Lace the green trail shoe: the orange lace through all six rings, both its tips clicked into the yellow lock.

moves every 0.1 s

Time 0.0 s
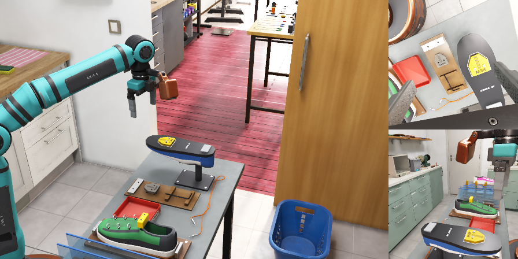C530 R454674588500600500550500586110

R498499500500500500497
R500500496500496499500
R503503491500491498492
R510508480500479496500
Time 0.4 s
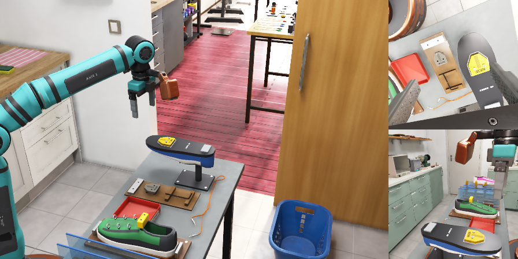C530 R454675586501600500546500589099

R518514468500466494490
R525519457499454492500
R529522449497445491491
R531524445495441490500
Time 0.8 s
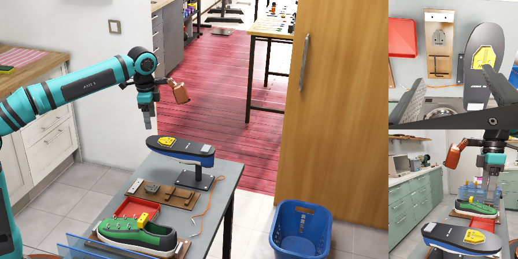C530 R461680575507600501507499600080

R532526444493439489490
R533526443492439489500
R533526442491438488491
R533526442489439488500
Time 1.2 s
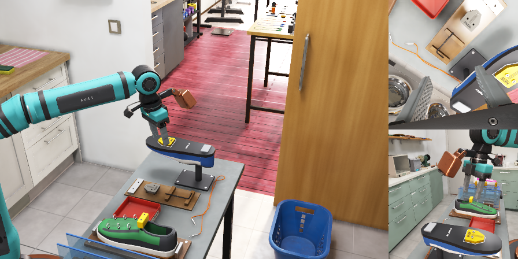C530 R473690555519598502437511577061

R533526442487439488490
R532526443485440488500
R532527445484441489500
R532532448483443491488
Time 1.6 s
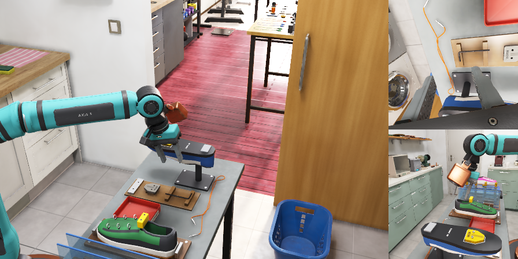C530 R483699537529596503406528519041

R532540451483446495500
R531551461485453501490
R527562474489464510500
R522569489492477517493
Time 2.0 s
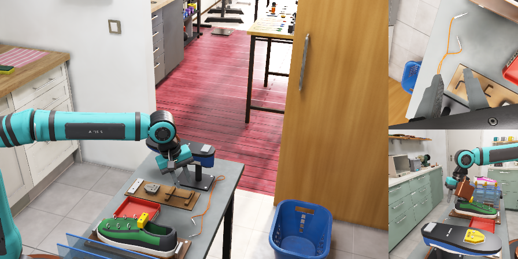C530 R493715525526597503409525468022

R517573502495488522500
R512570508496496522500
R507563508498499518500
R503550505499500511500
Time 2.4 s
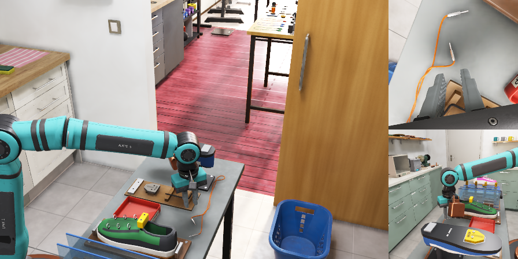C530 R497735527505600500408505461022

R500536502500500506500
R499521501500500502497
R499510501500500501497
hold
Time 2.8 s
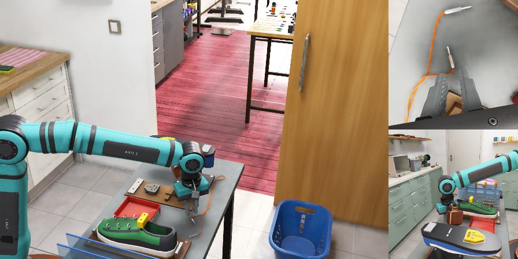C530 R497745528500600500408500461019

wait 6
R498498499
R498497499
hold
hold
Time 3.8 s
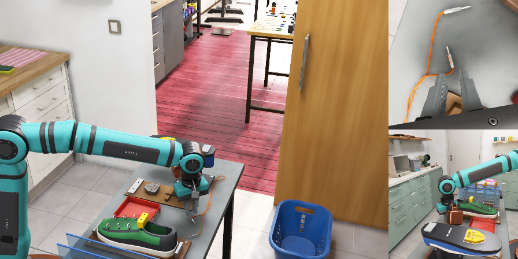C530 R497745528500600500408500461019

R498498500
hold
hold
R499500499500507499504
R500502499500513499500
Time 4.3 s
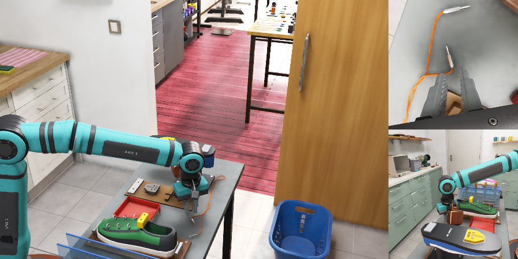C530 R497745528500600500408500462023

R500503499500518499500
R500504499500520500500
R500504499500520500500
R500504498500521500500
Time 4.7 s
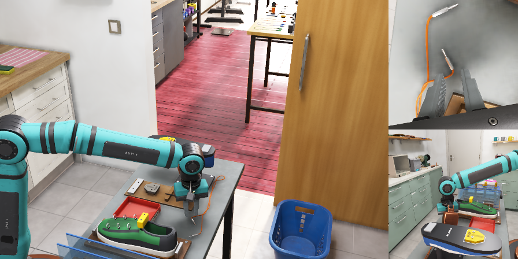C530 R497746527500600500402500479023

R500504498500520500500
R500504498500519500500
R499507499500514499500
R499510500
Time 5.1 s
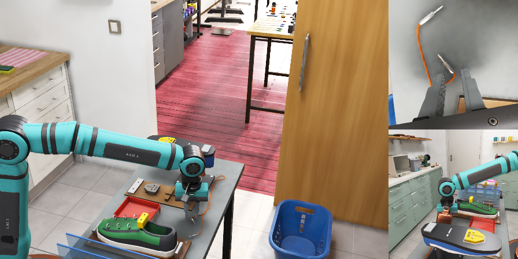C530 R498748527500600500400500503023

R499509500
R499507500
R499503500500500500500
hold
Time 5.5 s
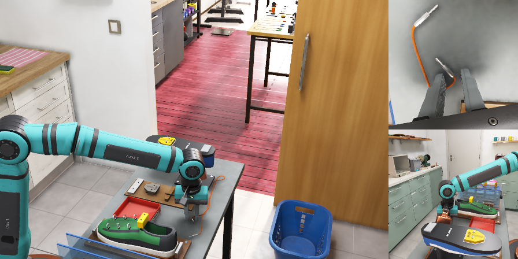C530 R498751527501600500400501505023

hold
R499499499500500500477
hold
hold
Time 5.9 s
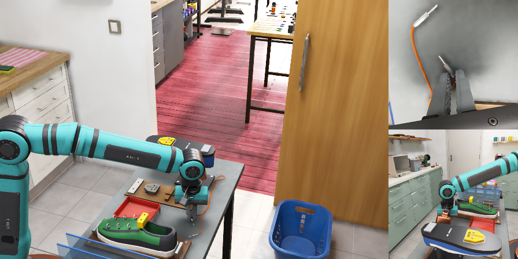C530 R498751527500600500400500505005

hold
hold
hold
R501493499
R504485498
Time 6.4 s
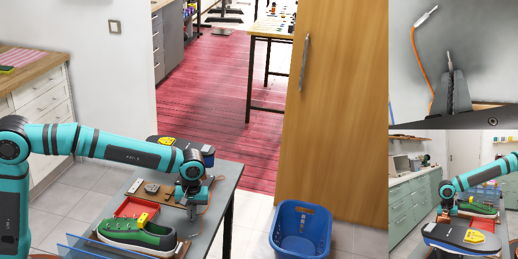C530 R498751527500600500400500505004

R508471496
R512458494500498499500
R511446492500493496500
R508438490500486492500
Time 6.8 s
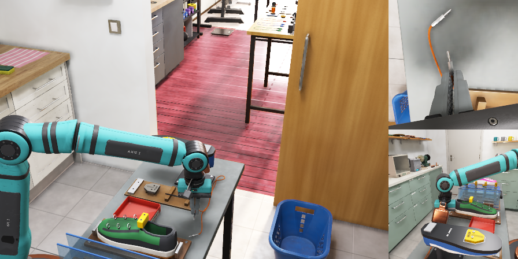C530 R501741525501600500400501503004

R502434490500479488500
R497434489499475486500
R494440490498475485500
R494449492497478487500
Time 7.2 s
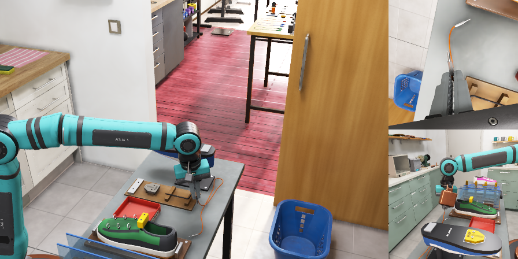C530 R502723522513599501402513483004

R495461494497483490500
R496473496498488493500
hold
hold
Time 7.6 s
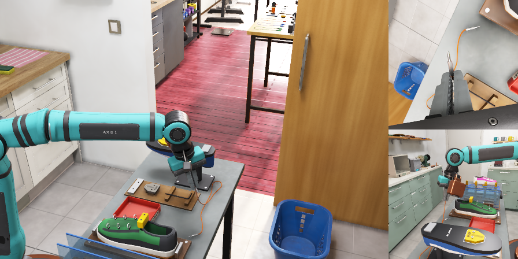C530 R500711521524597502410523463004

hold
R499498499
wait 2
R492499498499497499500
R484499495497494498500
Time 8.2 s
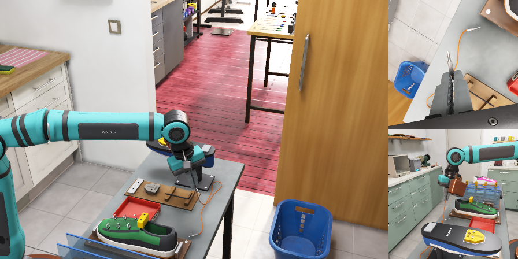C530 R500710520524597502411523462004

R468500491493488496500
R453501487489482495500
R440502484486477495500
R433503483484474495500
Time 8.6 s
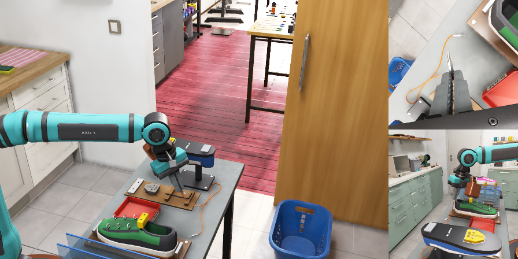C530 R486711517530595496421522443004

R429504485483473495500
R428506488482473495500
R427508493483473495500
R428509497483475495500
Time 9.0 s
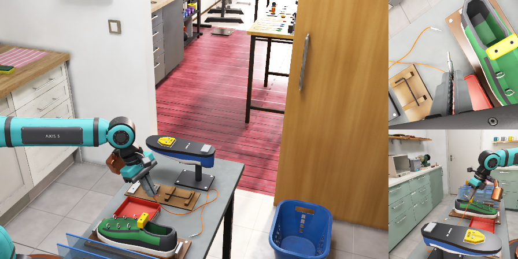C530 R466713513537592488440514421004

R435509501485477496500
R444508502487481497500
R459506502491486498500
R472504502494491499500
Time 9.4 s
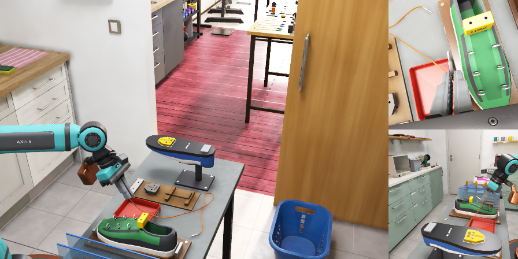C530 R447716514544588484460503408004

R484502502
hold
R497500501499499500500
hold
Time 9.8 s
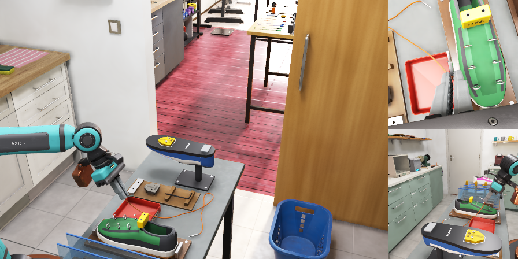C530 R444716514545588483464500407004

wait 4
R500499501
hold
hold
R496502502501500503500
R490505502502500506500
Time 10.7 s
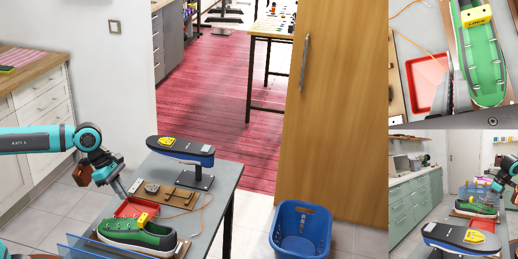C530 R443717515544588483465500406004

R481510504504499512500
R472514505506499517500
R464518506508498522500
R459520505508498525500
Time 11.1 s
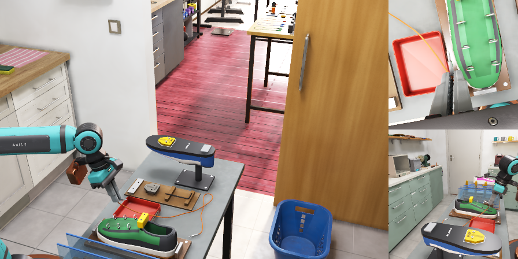C530 R435721516528596490466500406004

R457519501508497526500
R458517497507495526500
R469518492506495523500
R482521490504495518500
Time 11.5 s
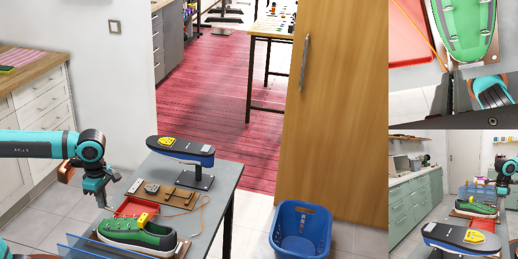C530 R424727516504600498470499405004

R496520491502497512500
R503516493
R504509497
hold
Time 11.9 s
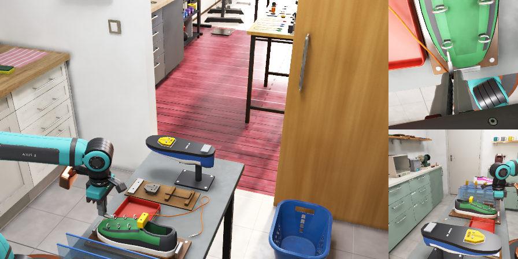C530 R423732513494600500473498404004

hold
hold
R501499499
R503499499500500499500
R507499497
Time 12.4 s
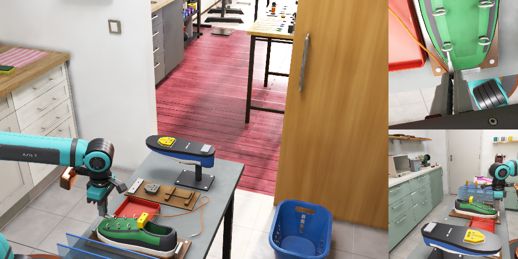C530 R424733513494600500473498404004

R509499497
R510500497
R510500497
R510500497
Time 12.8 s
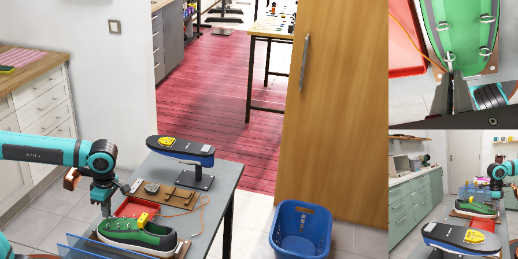C530 R427733512495600500473498404004

R510499497
R508499497
R507499498
R504500499
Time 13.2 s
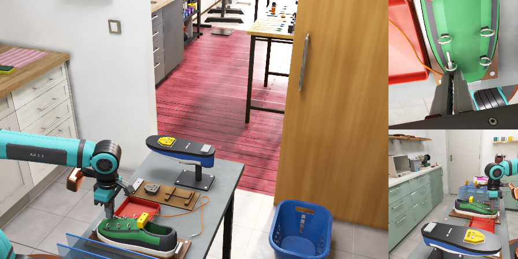C530 R430733511495600500473498404004

hold
hold
hold
R499499500500500500510
R499499500500500500508
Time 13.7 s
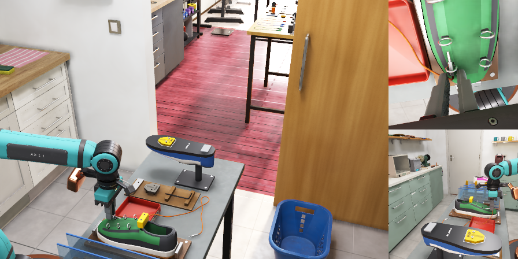C530 R431733510495600500473498404014

hold
R499499501
R499499501500501499500
R498496501500504496500
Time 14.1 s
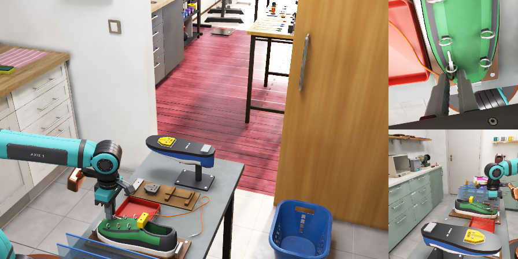C530 R431733510495600500473498404012

R498492501500507493500
R503488499499506491500
R510487497498504491500
R517490494497502491500
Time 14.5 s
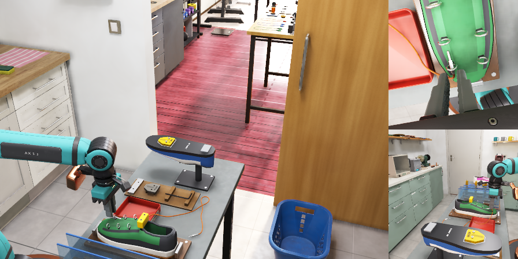C530 R432730510504600499466500406012

R520494493497501491500
R516502494498500492500
R511508497
R505511499499500497500
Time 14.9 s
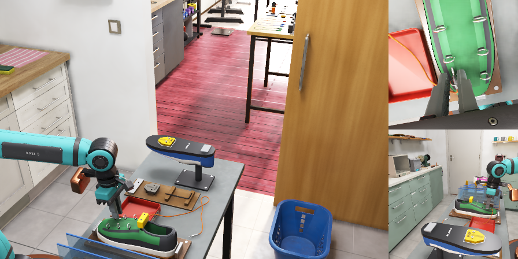C530 R437731508511599497466500406012

R502510500
hold
hold
hold
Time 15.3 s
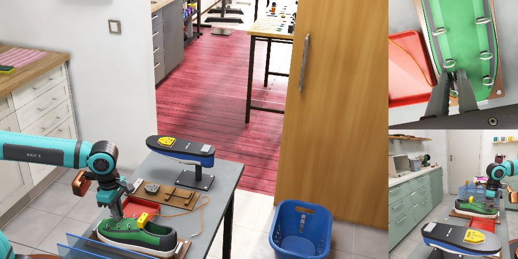C530 R438733508512599496466500406012

R499499500500500499488
hold
hold
hold
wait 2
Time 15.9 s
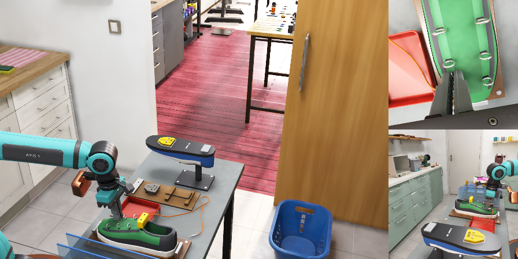C530 R438733508512599496466500406004

R500498500498500495500
R500498500497501491500
R500497500496501486500
R501497500495502484500
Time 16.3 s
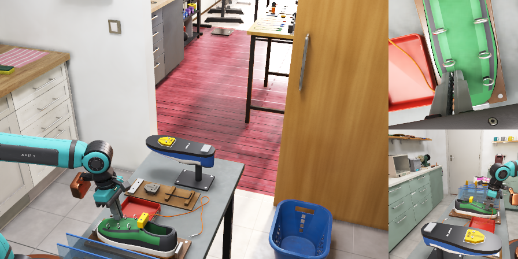C530 R438733508520598493465500406004

R502496499494501481500
R503495499493501479500
R502494499492500477500
R502493499491500475500
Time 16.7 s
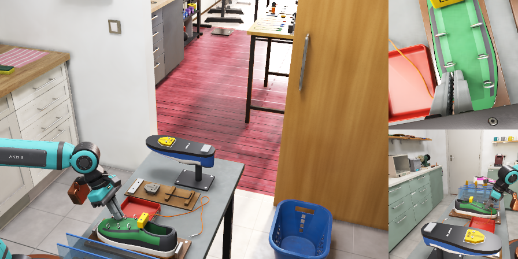C530 R439732507542589484464501407004

R502492500491500475500
R503491500491500476500
R502490500494500481500
R502489500
